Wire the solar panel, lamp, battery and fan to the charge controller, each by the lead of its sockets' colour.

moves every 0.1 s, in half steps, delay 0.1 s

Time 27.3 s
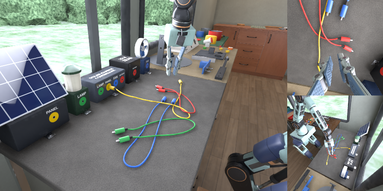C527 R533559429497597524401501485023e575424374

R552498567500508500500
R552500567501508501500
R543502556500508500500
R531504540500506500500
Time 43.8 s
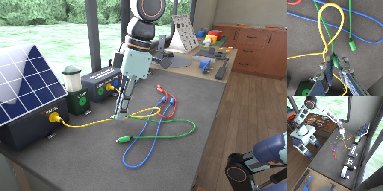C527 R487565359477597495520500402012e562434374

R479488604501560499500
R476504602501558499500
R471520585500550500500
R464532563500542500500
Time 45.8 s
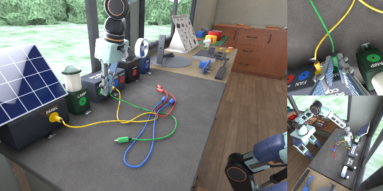C527 R469568397480597511451500413012e552448377

R472496517
R467496518504500507500
R473496515
hold
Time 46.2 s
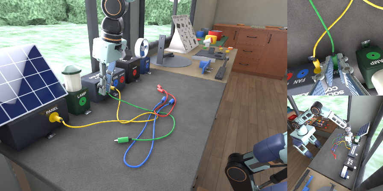C527 R468568397481597511451500413013e551450377

R474496514503500509500
hold
R480496511
R489498506503500506500
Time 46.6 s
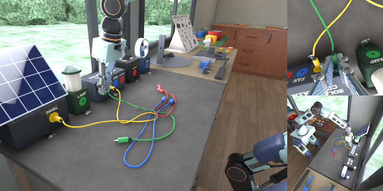C527 R467568398480597511451500413013e551450377

R496500501501500504500
R501500499500500503500
R504500496500500500500
hold
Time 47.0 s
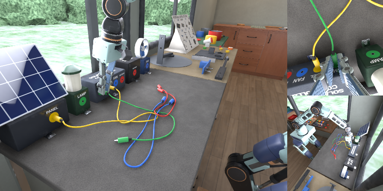C527 R467568398479597511451500413012e551449377

hold
R500500500500500500500
hold
hold
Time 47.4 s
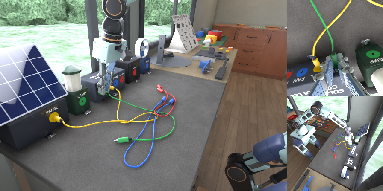C527 R467568398479597512451500413012e551449377

hold
R501500499500500500510
R501500499500500500507
hold
hold
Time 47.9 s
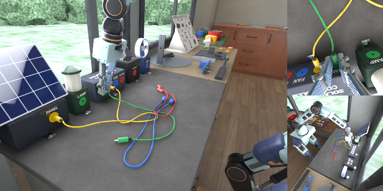C527 R467568398479597512451500413020e551449377

R500498500500500500509
R506484497499500499500
R516468490
R521460476499494499500
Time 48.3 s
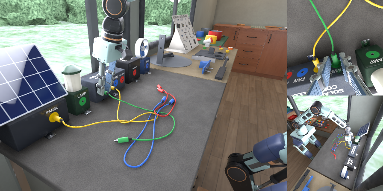C527 R468566397479597511451500413029e553446377

R526466461500486500500
R530478437500476500500
R536486414500466500500
R541490399501460499500
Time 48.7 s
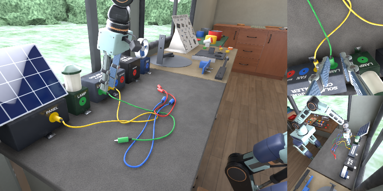C527 R474559386478597508463500407029e559437373

R544492396500458497500
R545494392499456499500
R545496392499456499500
R542500400499458499500
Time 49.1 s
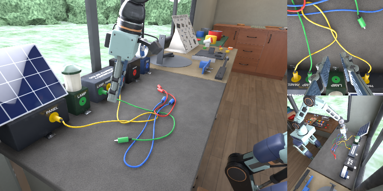C527 R484558364476597502495500400029e565430368

R538504410499462499500
R529508430499472499500
R523512449499480499500
R512510475
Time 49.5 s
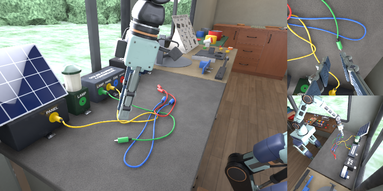C527 R491559346477597496519500402029e567428364

R504504493500496500500
hold
R500500500
R500502500499500499493
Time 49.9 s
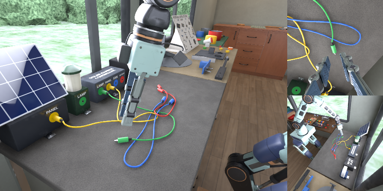C527 R493560344477597495523501403029e566428364

R497514500
R496530501499500501500
R496542501
R497548503
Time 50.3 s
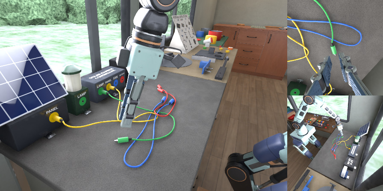C527 R492564344477597494523500403022e563431364

R497546503
R499540501
R500532500
R500528500
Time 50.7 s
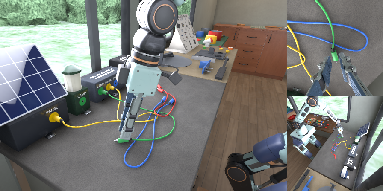C527 R491574345477597494523500403022e558437363

R500520500
hold
hold
R500500500500500500489
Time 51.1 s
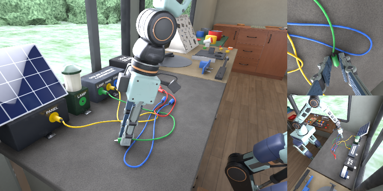C527 R491577345477597494523500403022e557438363

R500500500
hold
hold
hold
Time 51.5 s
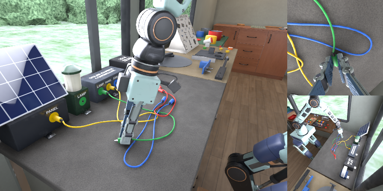C527 R491577345477597494523500403013e557438363

hold
R497480503500506500493
R493460507500516500493
R483440517500528500493
R471432528500536500500
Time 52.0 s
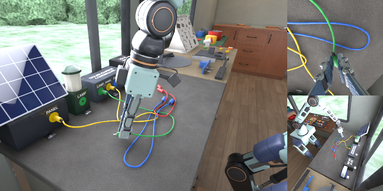C527 R490569346476597497511499401012e560434361

R456442549501544499500
R441466566501548499500
R431490573500548500500
R430508571500544500500
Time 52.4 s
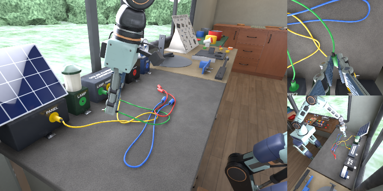C527 R478561359478597505477499403012e559435361

R437520559501536501500
R444528546501530501500
R457530531501522501500
R471526519501514501500
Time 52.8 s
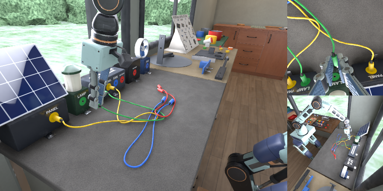C527 R466566369480598510455500411012e550446361

R486514508
R496504501501502501500
hold
hold
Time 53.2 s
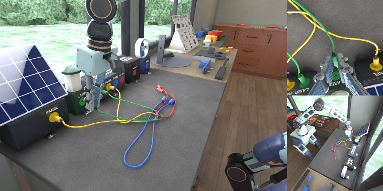C527 R464568370480597511452500412012e549449360

R494500514
R488498525
R487500527499502499500
R487500518
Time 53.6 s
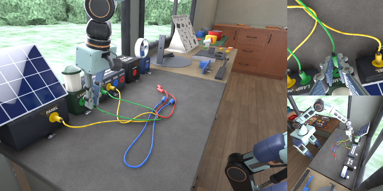C527 R462568374480597511452500412012e548450363

R487500513
R486500508501500501500
R484500510
R484500510500500503500
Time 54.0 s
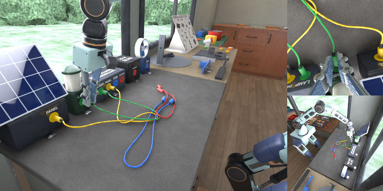C527 R459568376480597511452500412012e546453364

R482498510501500504500
R477496514503500506500
R473494515
R469494519503500509500
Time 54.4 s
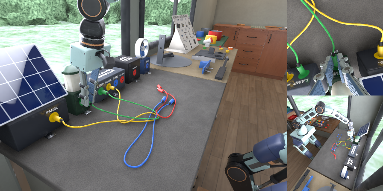C527 R458568377481598511452500412012e545455364

R472494517
hold
hold
R486496508503500506500
R496498504501500504500
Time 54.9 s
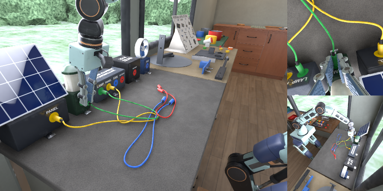C527 R457568377480597511452500412012e545455365

R500498500
R504500499500500500500
hold
R504500499
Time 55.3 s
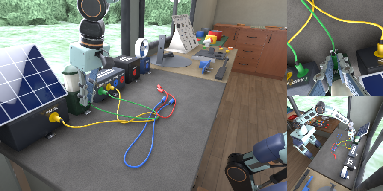C527 R457568377480597511452500412012e546454364

hold
hold
R500500500500500500500
hold
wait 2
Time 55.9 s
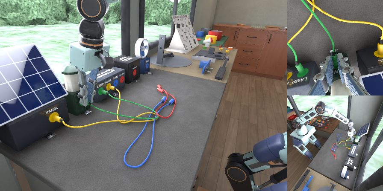C527 R457568377479597511452500412012e546454364

R501500499500500500510
R501500499500500500508
hold
hold
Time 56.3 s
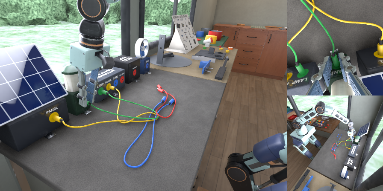C527 R457568377479597511452500412021e546454364

R503492500500500500508
R511472494
R524458499500504500500
R541460516500512500500
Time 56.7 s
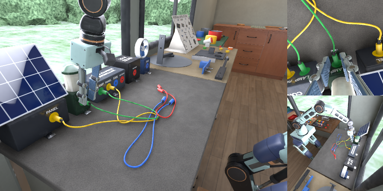C527 R460563377479597511451500413028e548449364

R558474539500518497500
R571484559499524499500
R581492569500530500500
R585494573500532500500
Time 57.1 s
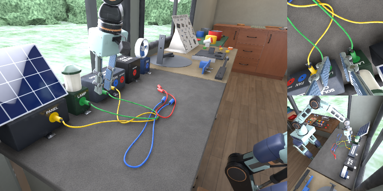C527 R474559388482597515437500423028e556439366

R584494572501532499500
R585494576501532499500
R584494572501530499500
R585494573501532499500
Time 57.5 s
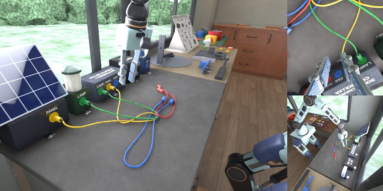C527 R493558404485597519420500440028e564431368

R584494572499532499500
R584494572499530499500
R584496572501530499500
R580504567501530499500
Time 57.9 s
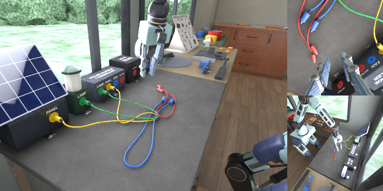C527 R511557420490597521409500460028e570427372

R571510562501528499500
R555514547501520499500
R536514529501512499500
R517510511500506500500
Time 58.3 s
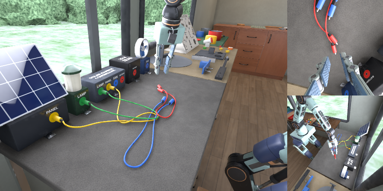C527 R523559430494597523403500475028e572426376

hold
R500500500
hold
hold
R493520504501500499493
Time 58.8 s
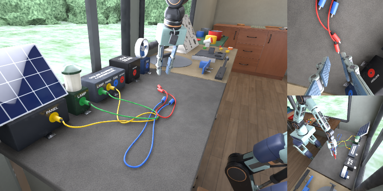C527 R524560431494597523403500475029e572427376

R489540508501498499500
R486552511
R489552511
R493548507
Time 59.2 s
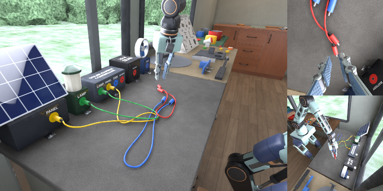C527 R521570433495597523403501475021e565433379

R497542500
R500530492
R503520486
R503508489
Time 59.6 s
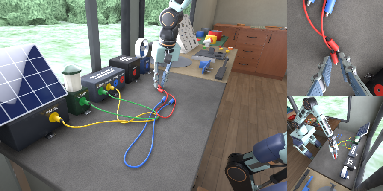C527 R521576432494597524403501475021e562437381

R503502497
hold
R499498501500500500489
hold
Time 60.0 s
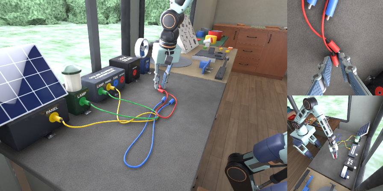C527 R521577431494597524403501475021e561437380

R500500500
hold
hold
hold
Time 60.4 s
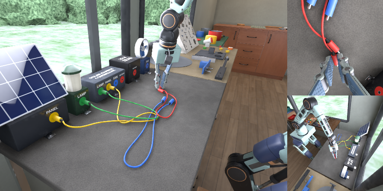C527 R521577431494597524403501475013e561437380

R496478499500488500493
R489456494499476501493
R472436486499462501493
R454432473499448499500
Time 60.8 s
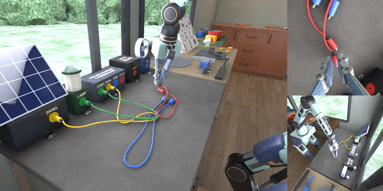C527 R518569430490597522409500459013e567432381

R427450457499438499500
R410480448499436499500
R409508458499444499500
R418524474499452501500
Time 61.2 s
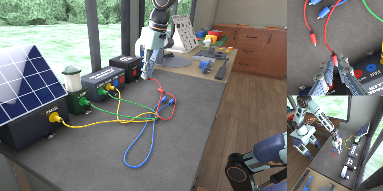C527 R501563420483597515436501423012e568432384

R441528497499464501500
R462526507499476501500
R480516508
hold
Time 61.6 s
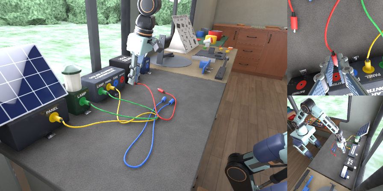C527 R491568420480597511452500412012e564439390

hold
hold
R494500514
R487500527501502501500
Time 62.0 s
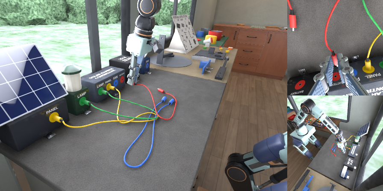C527 R491568421480597511452500412012e564439390

R483500531
R483502525
R483500517
R486500511
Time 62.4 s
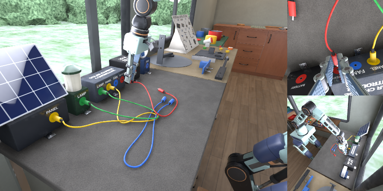C527 R487568426480597512451500413012e563443393

R486500508501500501500
R484500510
R482496510501500504500
R476496515
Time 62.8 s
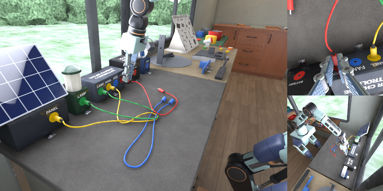C527 R485568427480597511452500413012e562445394

R472496517503502506500
R469494519504502507500
R474494517
R476494515506500509500
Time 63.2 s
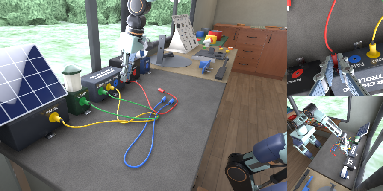C527 R483568428480597511451500413013e561446394

hold
hold
R489496508503500506500
R496498504
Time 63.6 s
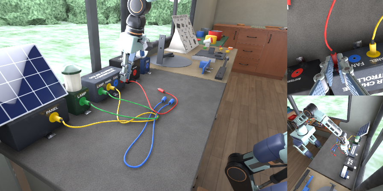C527 R483568428480597511451500413012e561446394

R501500501501500504500
R504500499500500500500
R504500499
hold
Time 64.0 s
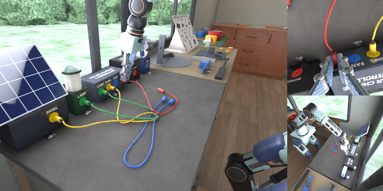C527 R483568428478597512451500413012e561445394

hold
R500500500500500500500
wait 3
R501500499500500500510
R501500499500500500508
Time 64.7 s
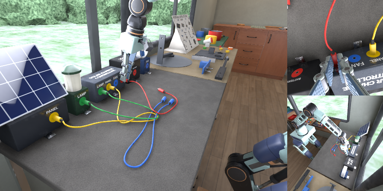C527 R483568428478597512452500413012e561445394

hold
hold
R503492500500500500508
R510476496500502497500
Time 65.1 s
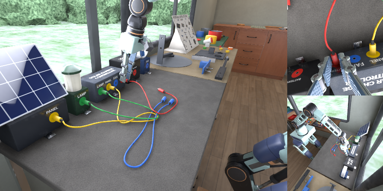C527 R483568428478597512452500413021e562445394

R521464493
R535462490500506500500
R554470489500514500500
R575480488499520499500
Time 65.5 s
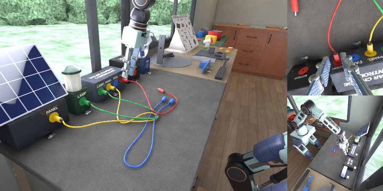C527 R489561427479597513448500414029e567436390

R591490487499526499500
R601494488499528499500
R598496486499528499500
R591500487499526499500
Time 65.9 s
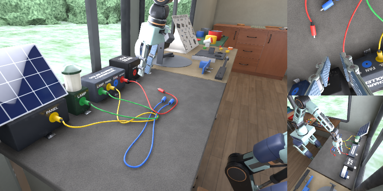C527 R509558424482597516433500426029e576426384

R579506490500524497500
R559508492500518497500
R540508495500510497500
hold
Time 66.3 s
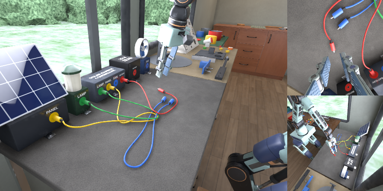C527 R524559422485597518422500437029e580422380

R504502499500502500500
hold
hold
R496516501500500500493
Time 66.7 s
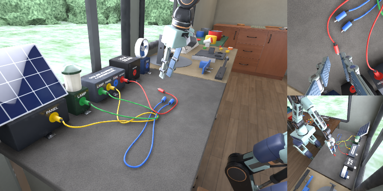C527 R526560422485597519421500438028e580422379

R491534503
R489546503
R490548501
R494546500
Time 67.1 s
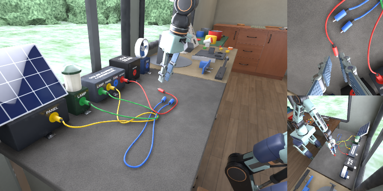C527 R524567422486597518421500438021e573428382

R497538500
R500532500
R500528500
R500516500
